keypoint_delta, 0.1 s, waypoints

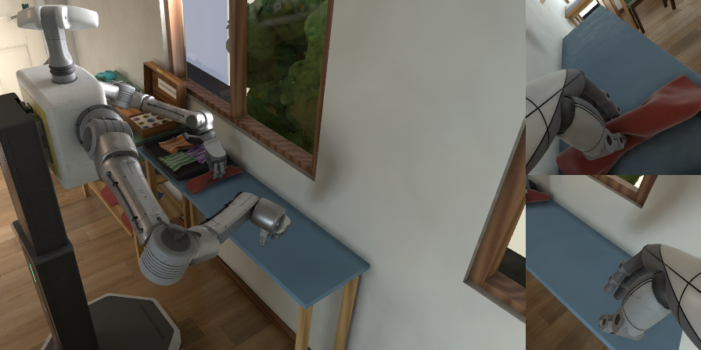R 41 995 1122, -22 97 15, 56 0 83, 30, tips 15 27 134, 26 74 136, 7 74 135, -11 43 71. L -170 1101 1634, 0 100 0, -62 0 79, 10, tips 16 -35 134, 26 -61 136, 7 -62 135, -11 -45 64. Base. Camera 1137, 1 56 83, 100 -3 0

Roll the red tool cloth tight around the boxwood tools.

R499500500498500497503499505t500500500i500500500m499501501r500500500 L501497500504499493493499507t501490497i499505498m499506498r500500499 B500500500
